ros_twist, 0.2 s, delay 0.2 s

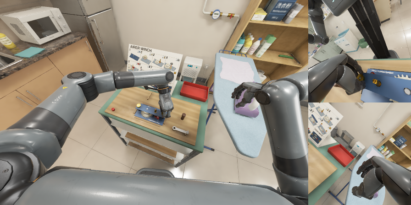R 461 -367 233, 0 1 -100, 99 -17 0, 38, tips 17 19 124, 26 74 125, 6 74 125, -13 40 67. L 462 -25 75, -1 2 -100, 90 43 0, 18, tips 17 -29 123, 25 -64 124, 6 -64 125, -13 -42 57. Camera 125 5 615, 61 5 -79, 8 -100 0

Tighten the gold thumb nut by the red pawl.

right_twist: {linear: {x: 0.000, y: 0.000, z: 0.000}, angular: {x: 0.00, y: 0.00, z: 0.00}}
right_gripper: {position: 0.038}
right_thumb: {thumb_x: 0.000, thumb_y: 0.000, thumb_z: 0.000}
right_index: {index_x: 0.000, index_y: 0.000, index_z: 0.000}
right_middle: {middle_x: 0.000, middle_y: 0.000, middle_z: 0.000}
right_ring: {ring_x: 0.000, ring_y: 0.000, ring_z: 0.000}
left_twist: {linear: {x: -0.006, y: 0.000, z: -0.003}, angular: {x: -0.06, y: 0.00, z: 0.00}}
left_gripper: {position: 0.017}
left_thumb: {thumb_x: 0.007, thumb_y: 0.038, thumb_z: 0.007}
left_index: {index_x: 0.000, index_y: -0.020, index_z: -0.003}
left_middle: {middle_x: 0.000, middle_y: -0.040, middle_z: 0.010}
left_ring: {ring_x: 0.000, ring_y: 0.006, ring_z: 0.006}
